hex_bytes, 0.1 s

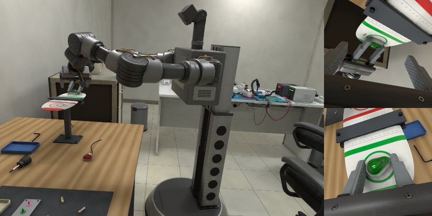R -447 294 1149, -6 56 -82, -100 1 7, 42. L -403 237 1051, -31 70 65, -90 0 -43, 100. Base. Camera 525, 2 30 96, 100 -7 0

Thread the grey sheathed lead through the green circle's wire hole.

8008008008008008006AF800800800800800800165800800800
